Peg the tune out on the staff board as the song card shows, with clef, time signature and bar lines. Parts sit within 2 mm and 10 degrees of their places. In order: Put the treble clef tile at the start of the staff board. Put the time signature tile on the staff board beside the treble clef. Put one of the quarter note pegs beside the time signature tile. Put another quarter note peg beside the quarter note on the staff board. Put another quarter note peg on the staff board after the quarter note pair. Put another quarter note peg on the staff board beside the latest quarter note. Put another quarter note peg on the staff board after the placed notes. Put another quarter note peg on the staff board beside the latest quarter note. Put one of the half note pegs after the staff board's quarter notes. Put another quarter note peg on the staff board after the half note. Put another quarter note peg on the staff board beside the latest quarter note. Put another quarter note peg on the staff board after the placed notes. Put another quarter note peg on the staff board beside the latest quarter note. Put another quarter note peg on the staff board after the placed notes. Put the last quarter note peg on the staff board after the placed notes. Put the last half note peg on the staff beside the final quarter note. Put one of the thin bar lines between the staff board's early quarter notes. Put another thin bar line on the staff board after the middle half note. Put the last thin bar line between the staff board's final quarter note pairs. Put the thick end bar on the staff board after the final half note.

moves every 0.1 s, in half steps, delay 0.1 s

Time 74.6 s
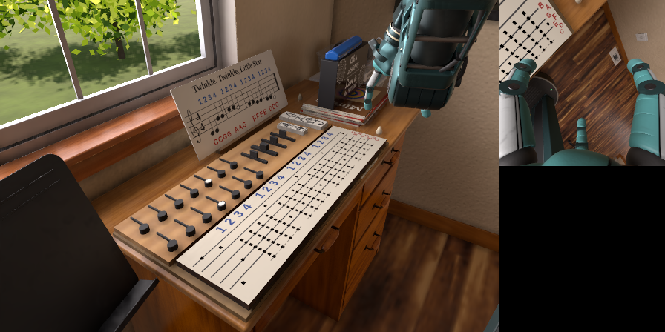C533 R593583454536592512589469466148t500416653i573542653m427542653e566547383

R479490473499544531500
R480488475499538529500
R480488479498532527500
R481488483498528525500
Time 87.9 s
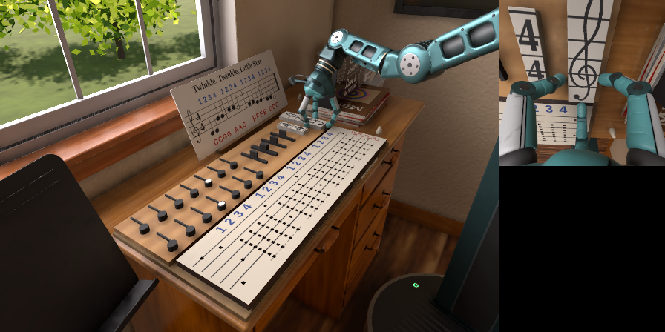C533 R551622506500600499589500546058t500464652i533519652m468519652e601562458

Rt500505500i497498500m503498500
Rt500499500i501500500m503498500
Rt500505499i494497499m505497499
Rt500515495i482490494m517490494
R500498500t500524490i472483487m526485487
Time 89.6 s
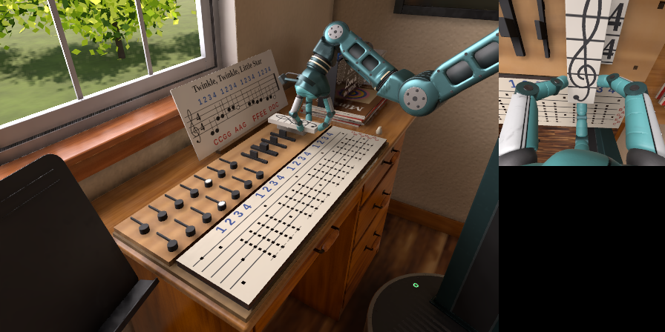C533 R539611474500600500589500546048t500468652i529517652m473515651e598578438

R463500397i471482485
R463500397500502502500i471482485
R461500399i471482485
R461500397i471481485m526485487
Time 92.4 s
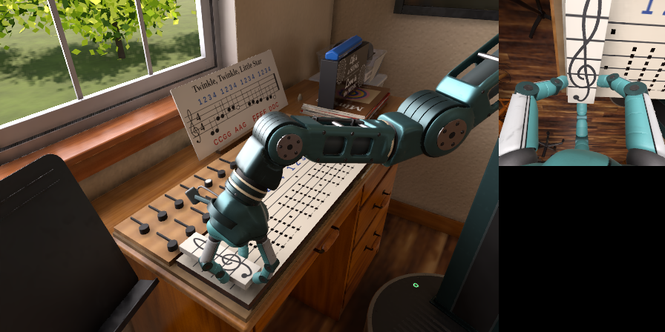C533 R493617352500600501590500544048t500468652i529517652m473515651e572564379

Ri473479484
Ri473479484
Ri473479484
Ri473479484m525485487
R500500500i473479484
R500502502500498500500i473479484
R498506502i473479484
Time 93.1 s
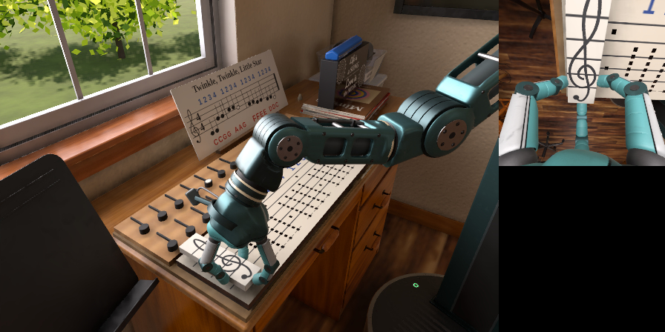C533 R493618352500600501590500544048t500468652i529517651m473516651e572564379

R498508502500498500500i473479484
R500510500t500525489i473479484m525485488
R500510500i473479484
R500512500i473479484
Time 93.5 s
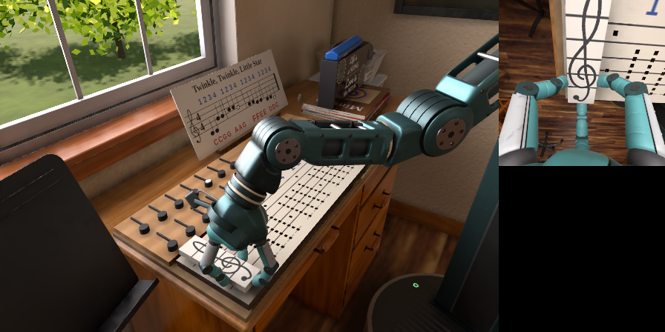C533 R493620352500600501589500546048t500468652i529517651m473516651e572564379

R500512500i473479484m525485488
R500508500i473478484m525485488
Ri473478484m525485488
Ri473478484m525485488
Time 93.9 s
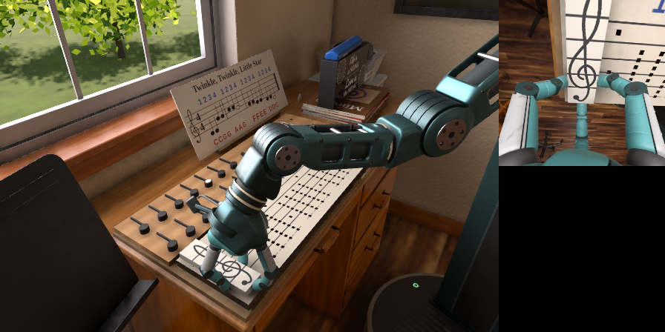C533 R493622352500600501589500546048t500469652i529517651m473516651e572564379

R500500500i473478484m525485488
Ri473478484m525485488
Ri473478484m524485488
Rt500517494i481485492m517490494
R500502500t500504499i495496499m504498499
Rt500499500i501500500m499500500
Rt500499500
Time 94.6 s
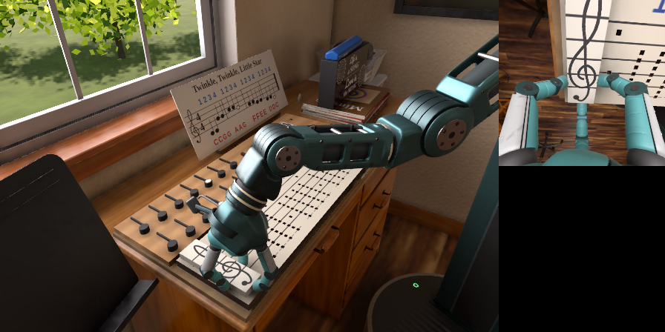C533 R493622352500600501589500546050t500467652i530517652m472516652e572564379

Rt500499500i501501500m499501500
Rt500498500i501501500m498501500
Rt500492500i506503500m494504500
Rt500485500i512507500m488507501
R500494500t500483500i515509500m483510501
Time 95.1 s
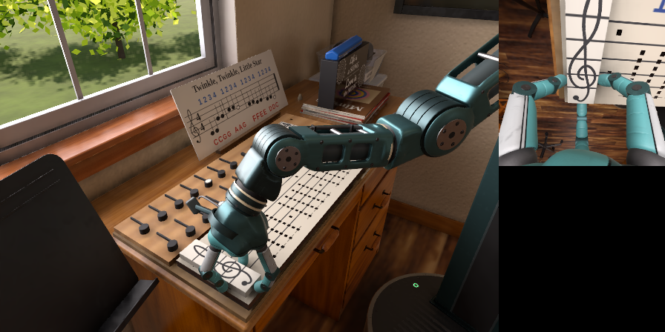C533 R493622352500600501589500546057t500463652i533519652m469518652e572564379

R500482500t500483500i516509500m480512500
R500470502t500484500i516509500m483510500
R502464510500504500500t500483500i516509500m485509500
R506462523500506500500i510506500
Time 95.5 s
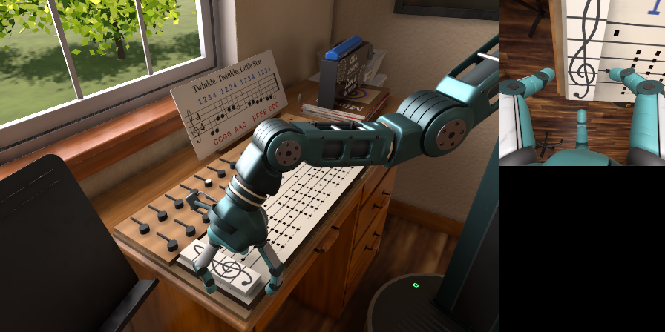C533 R493619352500600501589500546102t500441653i551529652m448530653e572564379

R513466544500508500500
R520476570500508500500
R525486591500508500500
R527496605500508498500
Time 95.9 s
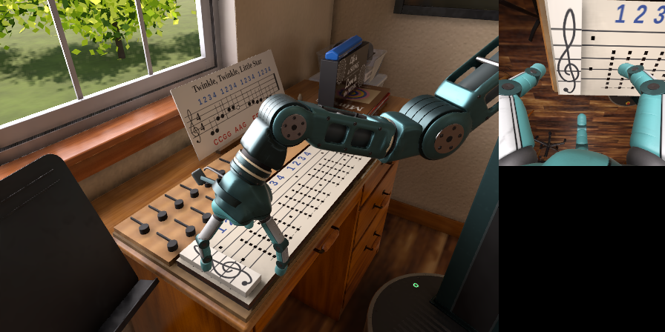C533 R496612363499600501591501540124t500430653i561535652m439535653e576571386

R528500609500510498500
R528500611500510500500
R530500609502510500500
R530500609502508498500
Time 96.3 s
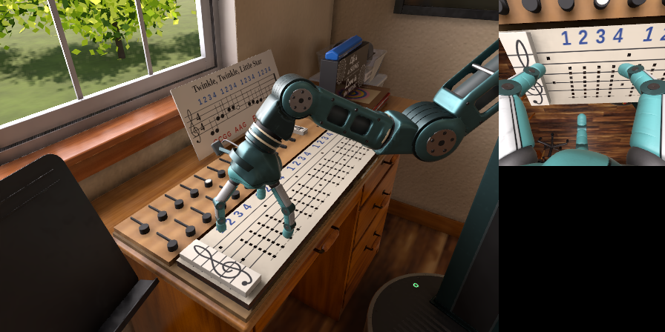C533 R502612386499600500594501534124t500430653i561535652m439535653e581578396

R528500609500508498500
R528500611500510500500
R530502611502510500500
R530500609502508500500
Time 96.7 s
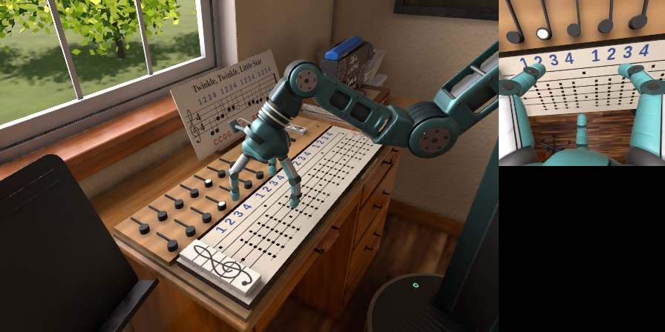C533 R508611408499600500596501528124t500430653i561535652m439535653e586581406

R530500609500508498500
R528500609500510500500
R528500609500510500500
R528500609502510500500
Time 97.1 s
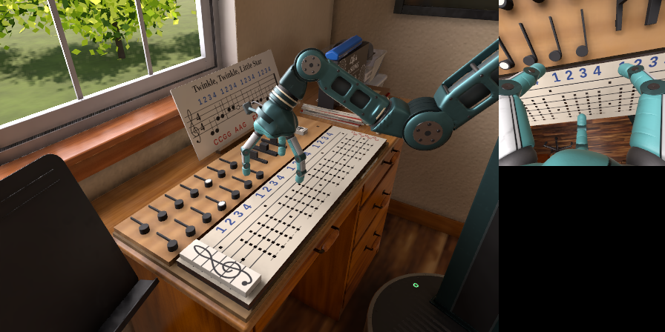C533 R513612428500600500597500523124t500430653i561535652m439535653e588581414

R528498609502508500500
R530500611500508500500
R530500611500508500500
R530500609500510500500
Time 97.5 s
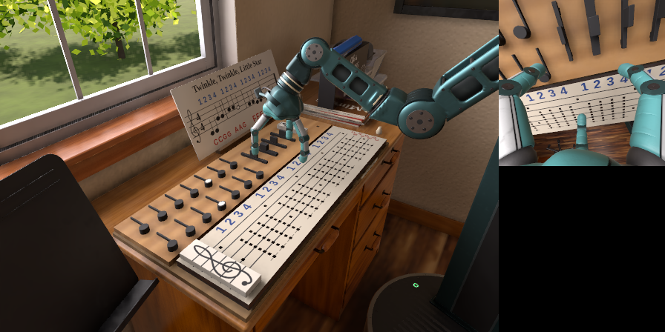C533 R519612450500600500599500517124t500430653i561535652m439535653e590580424

R528498609502510500500
R528500609502510500500
R528500611502510500500
R530500609500508500500
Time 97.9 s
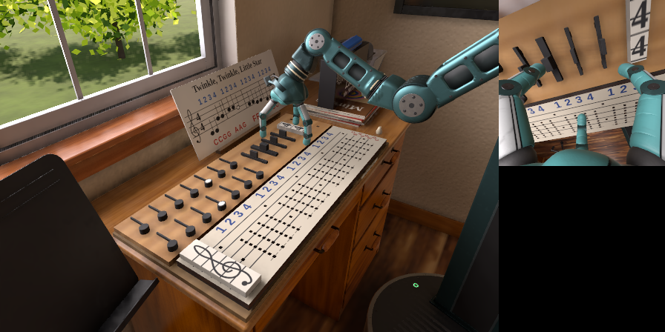C533 R525612472500600501600500510124t500430653i561535652m439535653e592575435

R530500609500508500500
R529502605500510500500
R526510593502510500500
R521520576502508500500
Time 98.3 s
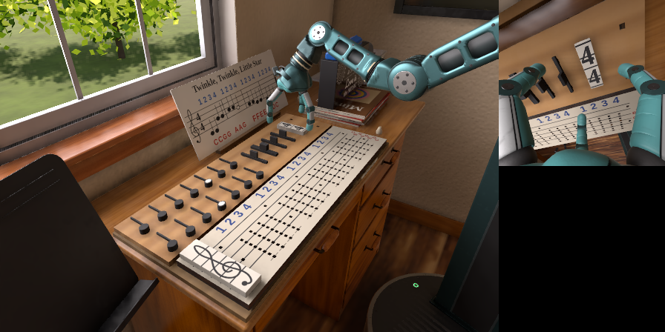C533 R531612495500600500600500503124t500430653i561535652m439535653e593567447

R512526549502508500500
R506524525
R501520508
R500514502
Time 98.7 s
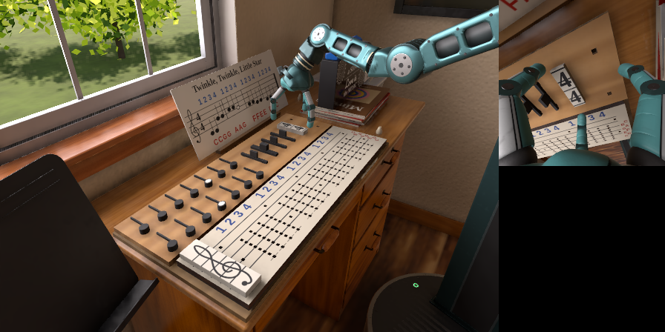C533 R534617506501600500600499498124t500430653i561535652m439535653e593561454

R500508498
R500504498
hold
hold
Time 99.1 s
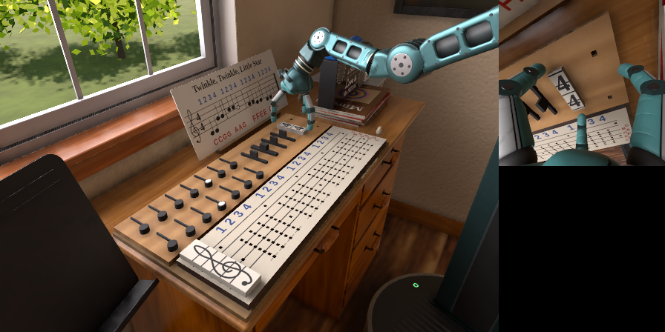C533 R534619506500600501600500498124t500430653i561535652m439535653e593561454

R502514500500502500500t500502500i499499500
R502526500500504500500t500508500i494497500m505497500
R502522500t500513500i490494500m510494500
Rt500510500i490494500
Rt500501500i490494500m499500500
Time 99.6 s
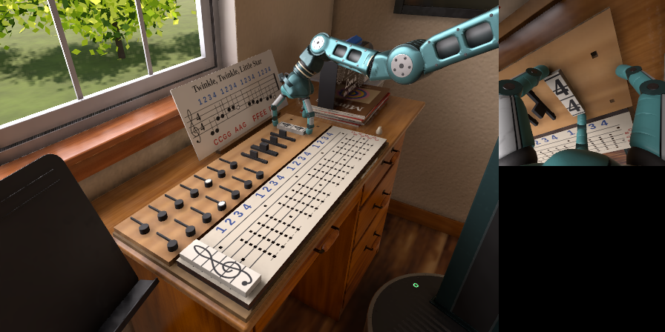C533 R535622506501600501600499496112t500437653i556532652m443533653e593561454

Rt500493500i489494500
Ri489494500
Rt500503500i496498500m505497500
Rt500517500i487492498m519489500
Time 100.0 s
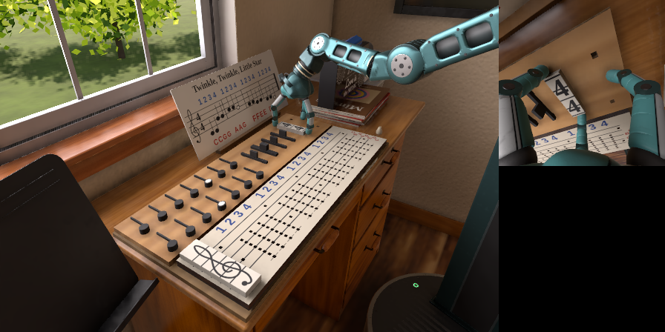C533 R535622506500600501600500496105t500433653i542524652m443533653e593561454

R500498500t500505500i498499500m501500500
R500486500t500506500i496498499m505497500
R502472498t500515499i489494497m517490499
R503464491500496500500t500524498i477487492m531482496
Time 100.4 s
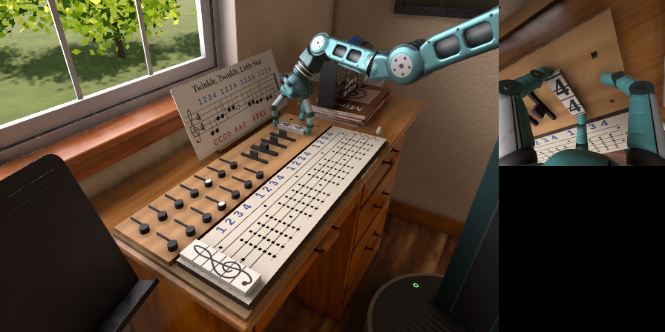C533 R535621506501600501600500496096t500438653i537521652m445532653e593561454

R505462483500494500500t500525498i478487492m533481496
R512464460500490500500i487492495
R520468436498490500500i496498499m532482496
R528470412498488500500i500500501m532482496
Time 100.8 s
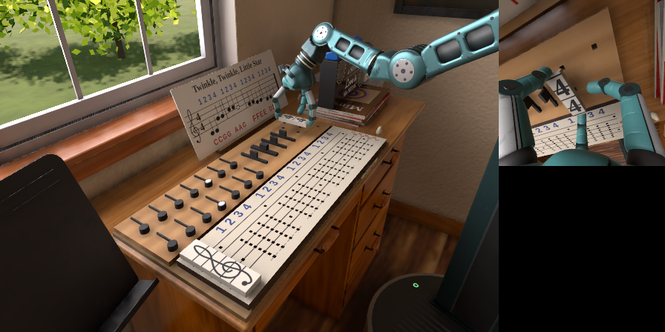C533 R536613501500600501600500502076t500440652i514508644m446531652e596568449

R532470399500488500500
R535478391500488498500
R532488389498490498500
R533496391498490498500
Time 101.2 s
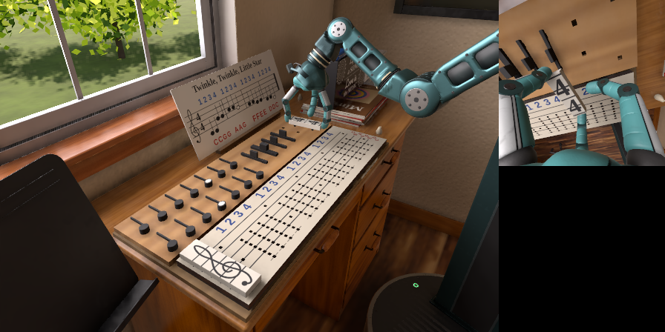C533 R542608483500600502600500509076t500440652i514508645m446531652e600578440

R531500395498490498500
R526500415498490498500m532483496
R518502438498492498500m532483496
R509502468498494500500m532483496
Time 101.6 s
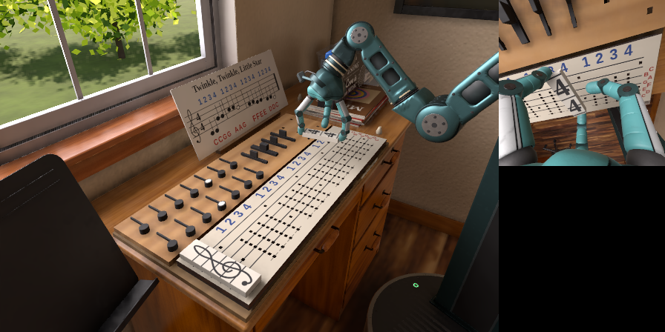C533 R548607463500600501599500516076t500440652i514508645m446531652e606587428

Rm532483496
R500500500m532483496
Rm532483496
Rm532484496 B501500501
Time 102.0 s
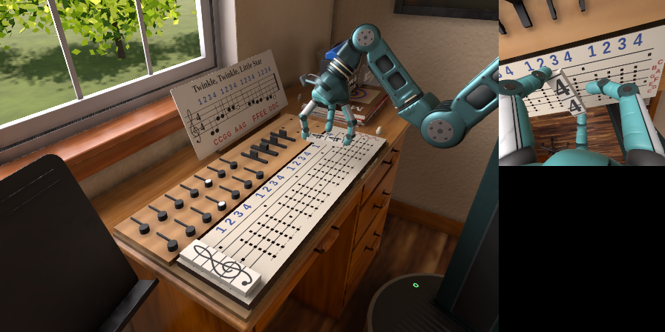C533 R549608459500600501598500518076t500440652i514508645m446531652e607588426

Rm533484496 B506500508
Rm533484496 B516500522
Rm533484496 B529501539
R493500493m533484496 B540502554
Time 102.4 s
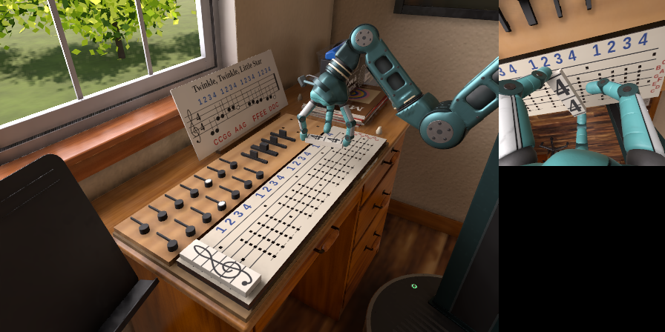C533 R547608455499600500598501520076t500440652i514508645m446531652e605588423

Rm533484496 B548503564
Rm533484496 B553503571
Rm533484496 B556504574
Rm533484496 B556504574
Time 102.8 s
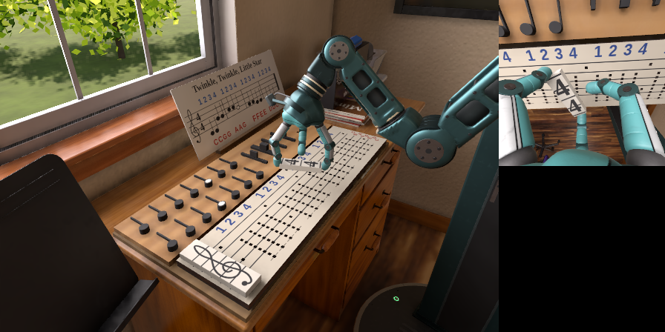C533 R522608419500600500592500539076t500440652i514508645m446531652e584588396

Rm533484496 B553503570
Rm533485496 B547503561
Rm533485496 B538502551
Rm533485496 B527501536
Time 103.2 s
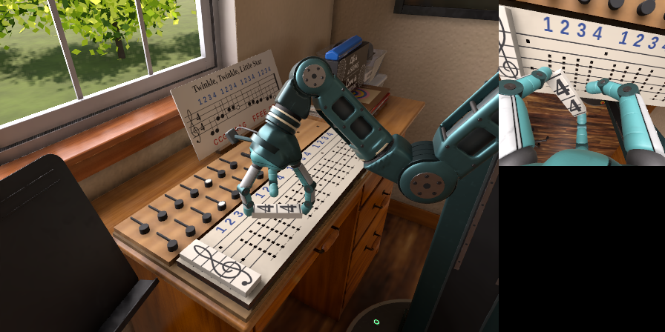C533 R508608384500600501584500555076t500440652i514508645m446531652e574588376

R505498505m533485496 B515501518
R503498508m533485496 B508501502
Rm533485496 B512500485
R501500504m533485496 B524500466
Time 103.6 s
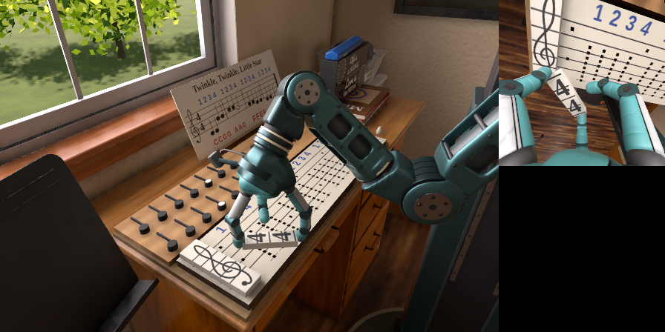C533 R504608369500600501580500560076t500440652i514508645m446531652e571588366

R498502498m533485496 B538499449
Rm533485496 B548498435
R495502497m534485496 B553497427
Rm534486496 B555496425
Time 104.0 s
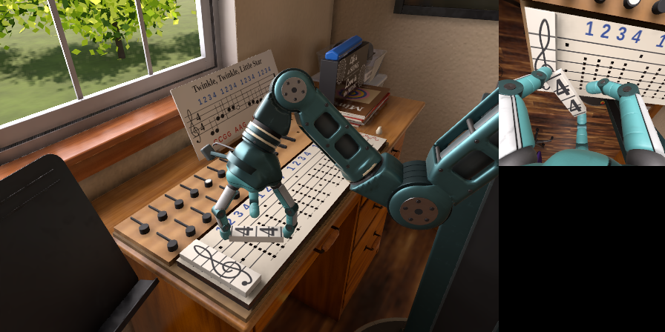C533 R498608373499600500587500550076t500440652i514508645m446531652e563588361

Rm534486496 B552497429
Rm534486496 B545497439
Rm534486496 B535498452
R502498500m534486496 B523499468
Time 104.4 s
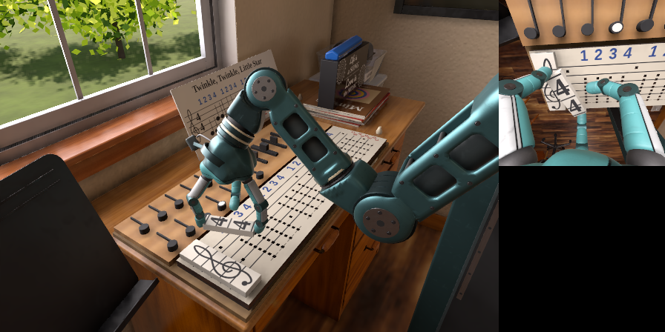C533 R487608380500600501595500531076t500440652i514508645m446531652e548588355

Rm534486496
R504498499500500500500m534486496
Rm534486496
R502498500m534486496
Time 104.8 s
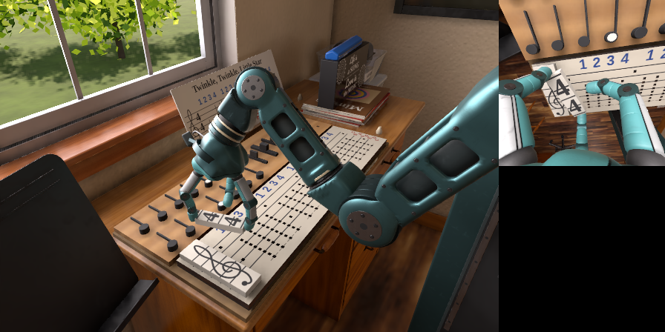C533 R485608382500600501596500527076t500440652i514508645m446531652e546588354

Rm534487496
Rm534487496
Rm534487496
Rm534487496
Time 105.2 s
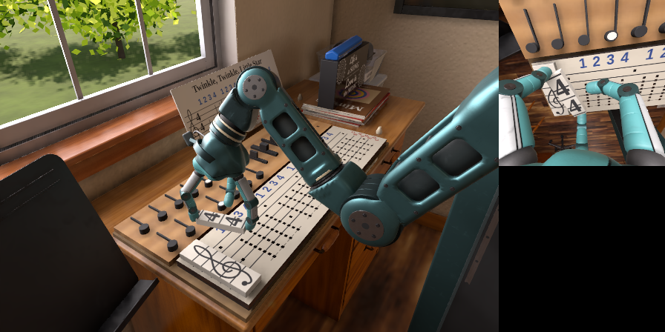C533 R485608381500600501596500527076t500440652i514508645m446531652e546588354

Rm534487496
Rm534487496
Rm534487496
Rm534487496 B500500496
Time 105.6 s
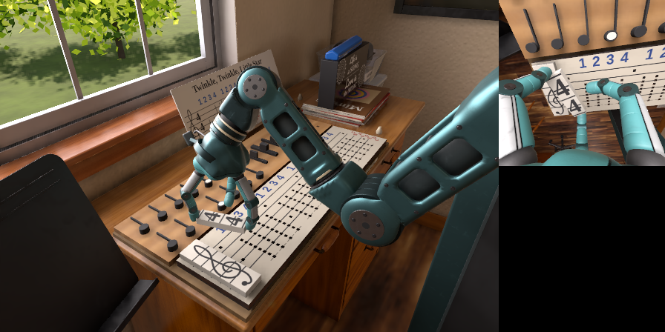C533 R485608381500600501596500527076t500440652i514508645m446531652e546588354

Rt499524498m534487496 B500500486
Rt499524498m535487496 B500500470
R500500502t499524498m535488496 B499500455
Rt499524498m535488495 B499500442
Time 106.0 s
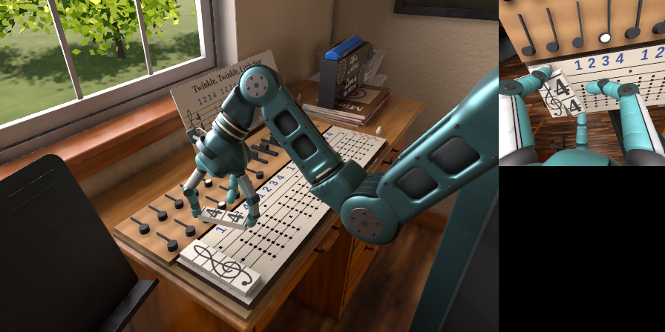C533 R487608385500600501597500524076t500440652i514508645m446531652e546588356

Rt499524498m535488495 B499500433
R502498502t499524498m535488495 B500500426
Rt499524498m535488496 B499500423
Rt499524498m535488496 B499500423
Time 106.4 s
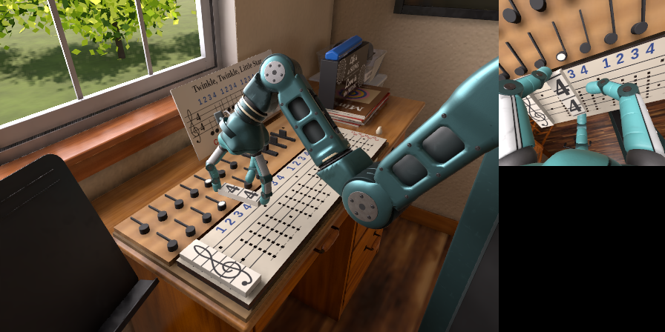C533 R497608404500600501600500506076t500440652i514508645m446531652e550588364

Rt499524498m535488495 B499500425
Rt499524498m535488495 B500500431
R500500500t499524498m535488495 B500500440
Rt499524498m535488495 B499500451
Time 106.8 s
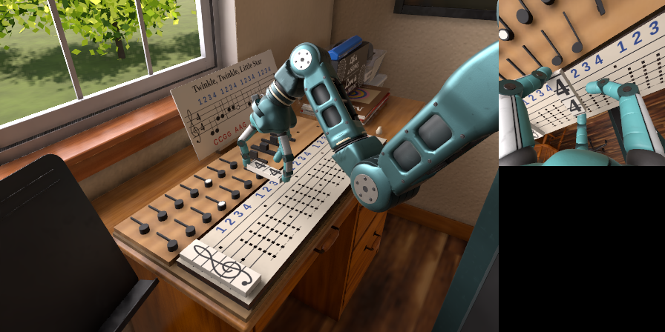C533 R515608426500600500598500482076t500440652i514508645m446531652e557588375

Rt499524498m535489495 B499500465
R500500498t499525498m535489495 B500500480
Rt499525498m535489495
R495500497t499524498m535489495
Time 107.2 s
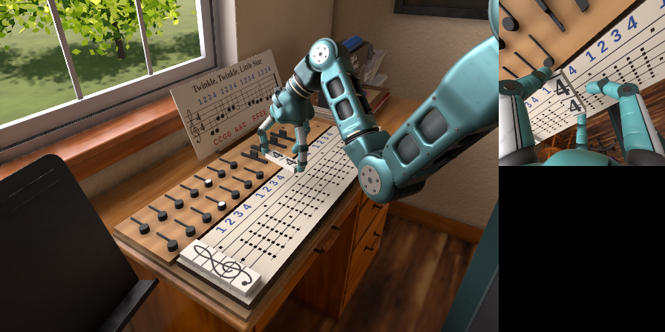C533 R522608433500600500596500474076t500440652i514508645m446531652e560588378

Rt499524498m535489495
Rt499524498m535489495
Rt499525498m535489495
Rt499525498m535489495
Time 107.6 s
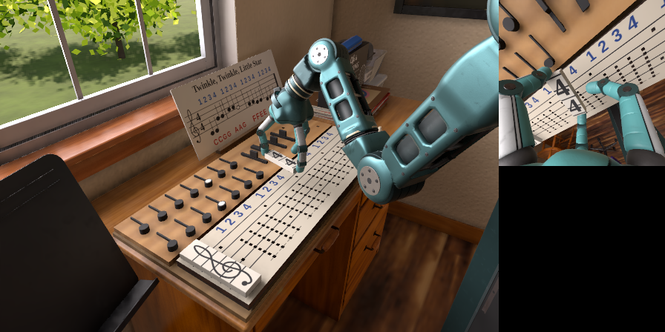C533 R522608432500600501596500474076t500440652i514508645m446531652e559588377

Rt499524498m535489495
Rt499524498m536489495
Rt499524498m536490495
Rt499524498m536490495
R500500498t499524498m536490495
R493498485500498500500t499524498m536490495
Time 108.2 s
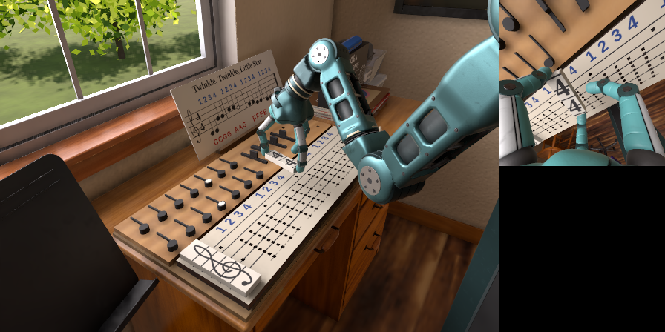C533 R522608432500600501596500474076t500440652i514508645m446531652e559588377

R485498468500496500500t499524498m536490495
R470498442500492500500t499524498m536490495
R461500423500490500500t499524498m536490495
R455500412498490500500t499524498m536490495
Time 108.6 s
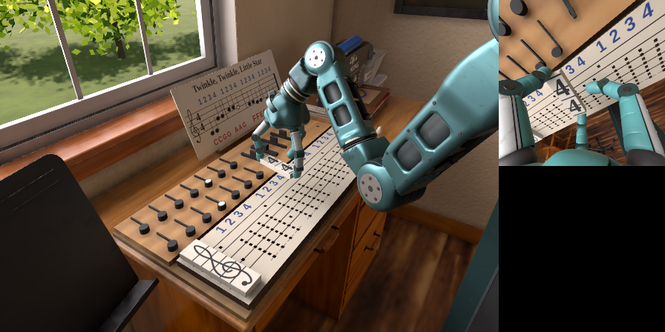C533 R518607424500600501597500477076t500440652i514508645m446531652e558590374

R455500410498492500500t499524498m536490495
R455500410498492500500t499524498m536490495
R455500412500492500500t499524498m536490495
R455500412500490500500t499524498m536490495
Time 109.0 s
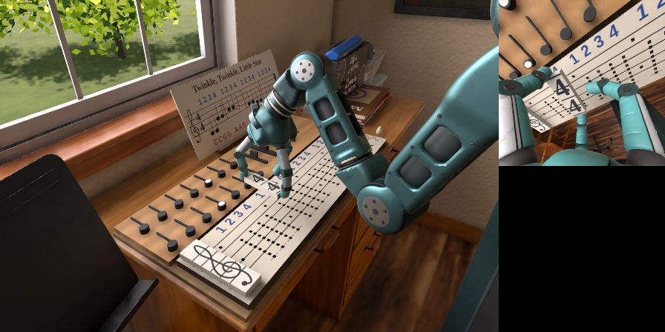C533 R507607404500600501599500484076t500440652i514508645m446531652e556593362

R455500412498490500500t499524498m536490495
R455508412498490500500t499524498m536490495
R455520412498492502500t499524498m536491495
R460528419498492502500t499524498m536491495
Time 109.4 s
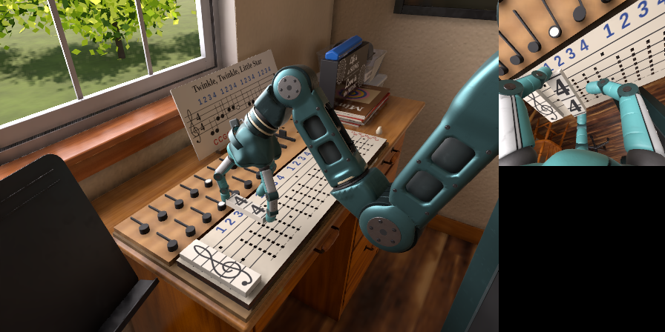C533 R499609388501600500600499490076t500440652i514508645m446531652e555594357

R467528435498492500500t499524498m536491495
R478526455500492500500t499524498m536491495
R488526476500492500500t499524498m536491495
R496522490t499524498m536491495
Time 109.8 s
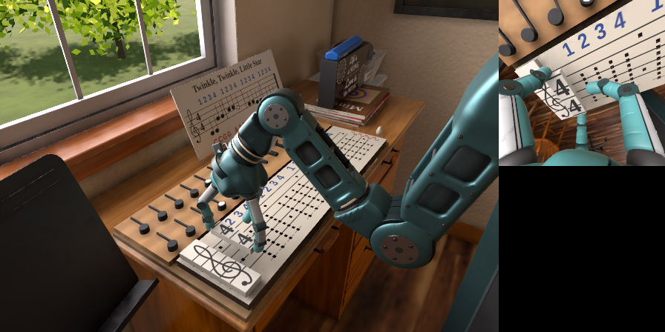C533 R493614376501600500600499496076t500440652i514508645m446531652e556596350

R497516496t499523498m536491495
R500510500t499523498m536491495
Rt499523498m536491495
R500502500t499523498m536491495
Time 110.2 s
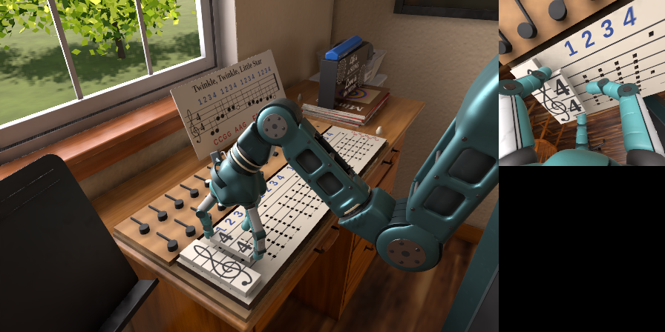C533 R493617375500600500600500497076t500440652i514508645m446531652e558596349

Rt499523498m536491495
Rt499523498m536491495
Rt499523498m536491495
Rt499523498m536491495
R500502498t499523498m536492495
R498504498500502500500t499523498m537492495
R498508498t499523498m537492495
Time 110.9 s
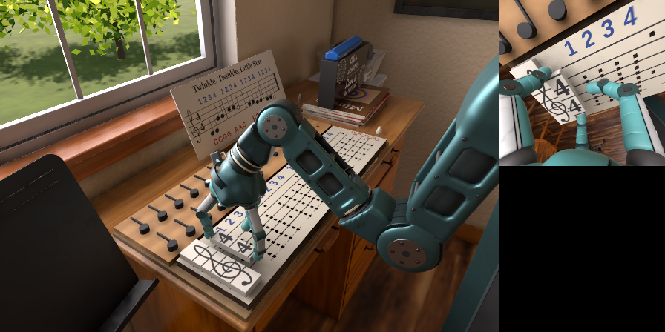C533 R492618375500600500600500497076t500440652i514508645m446531652e559596348

R500510498t499523498m537492495
R500512498t499523498m537492495
R500512500t499523498m537492495
R500510500t499523498m537492495
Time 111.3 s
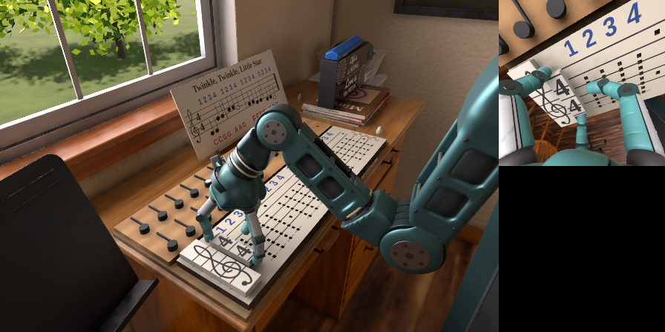C533 R492620374500600500600500496076t500440652i514508645m446531652e560597348

R500508500t499523498m537492495
Rt499523498m537492495
R500502500t499523498m537492495
Rt499523498m537492495
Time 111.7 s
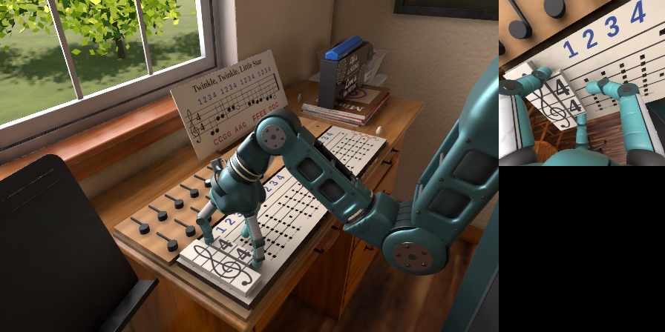C533 R492621374500600500600500496076t500440652i514508645m446531652e560597347

Rt499523498m537492495
Rt499523498m537492495
R500500500t499516499m526493498
R500502500t500505500m508498500
Rt500499500i501500500m499500500
Rt500499500i501501500
Rt500498500i502501500m499501500
